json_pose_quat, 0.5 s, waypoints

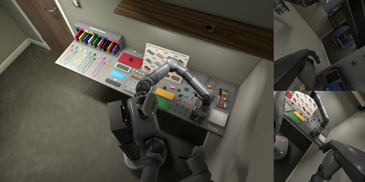R 276 -318 1179, -4 -24 -97, 65 73 -21, 96, tips 17 -13 122, 29 106 123, 6 107 125, -18 107 121. L 487 1 860, -5 -12 -99, 51 85 -13, 26, tips 17 -18 107, 27 -75 109, 6 -44 75, -13 -40 67. Base. Camera 14 -427 2304, 2 48 -88, 98 -19 -8
{"right": {"position": [0.276, -0.318, 1.179], "rotation": [0.023, 0.349, 0.929, -0.120], "gripper": 0.096, "thumb": [0.017, -0.013, 0.122], "index": [0.029, 0.106, 0.123], "middle": [0.006, 0.107, 0.125], "ring": [-0.018, 0.107, 0.121]}, "left": {"position": [0.487, 0.001, 0.860], "rotation": [0.006, -0.267, -0.962, 0.065], "gripper": 0.026, "thumb": [0.017, -0.018, 0.107], "index": [0.027, -0.075, 0.109], "middle": [0.006, -0.044, 0.075], "ring": [-0.013, -0.040, 0.067]}, "base": [0.000, 0.000, 0.000]}

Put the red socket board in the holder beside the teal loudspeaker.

{"right": {"position": [0.276, -0.317, 1.179], "rotation": [0.024, 0.349, 0.929, -0.120], "index": [0.029, 0.106, 0.124]}, "left": {"position": [0.390, 0.174, 0.857], "rotation": [-0.077, -0.243, -0.966, 0.049], "thumb": [0.017, -0.017, 0.108], "index": [0.026, -0.076, 0.109], "ring": [-0.013, -0.040, 0.066]}}
